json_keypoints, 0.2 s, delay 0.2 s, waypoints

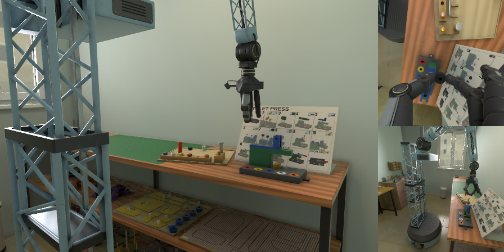R 648 -184 226, 4 1 -100, 96 29 4, 21, tips 0 -25 175, 30 99 175, 0 19 177, -30 102 174. Base. Camera -396 -732 332, 76 64 -12, 65 -76 -1
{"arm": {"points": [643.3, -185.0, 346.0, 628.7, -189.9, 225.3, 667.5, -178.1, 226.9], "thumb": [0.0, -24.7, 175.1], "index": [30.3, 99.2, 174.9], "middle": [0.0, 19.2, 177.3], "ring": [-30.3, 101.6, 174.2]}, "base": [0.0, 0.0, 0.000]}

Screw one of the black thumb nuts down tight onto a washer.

{"arm": {"points": [627.6, -273.6, 296.5, 620.7, -278.3, 176.0, 642.7, -263.4, 177.2], "thumb": [0.0, -14.2, 171.5], "index": [30.3, 99.0, 175.1], "middle": [0.0, 3.3, 171.4], "ring": [-30.3, 108.5, 169.4]}, "base": [0.1, 0.0, -0.001]}
